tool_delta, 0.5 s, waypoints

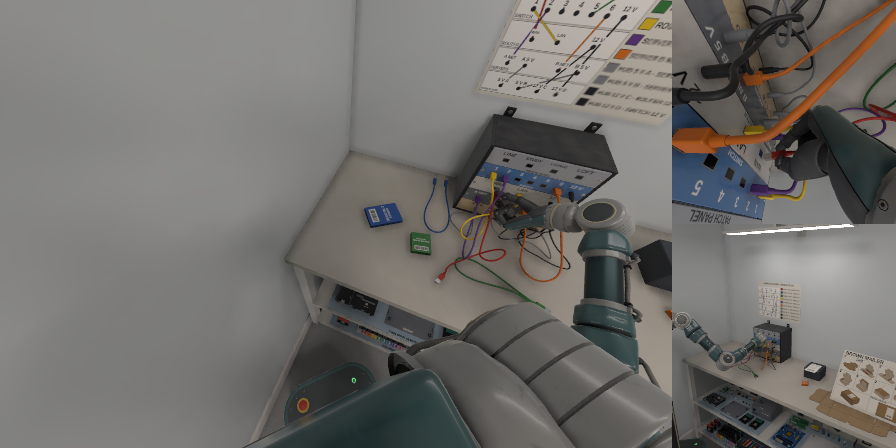R 457 505 446, -39 8 92, -12 98 -14, 0, tips 11 38 125, 18 56 126, 7 45 62, -10 43 56, -22 42 51. Base. Camera 632, 0 82 58, 100 0 0

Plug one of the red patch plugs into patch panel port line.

R500501504496500521500t505520493i502479492m500500501r500499500l501500500 B500500500
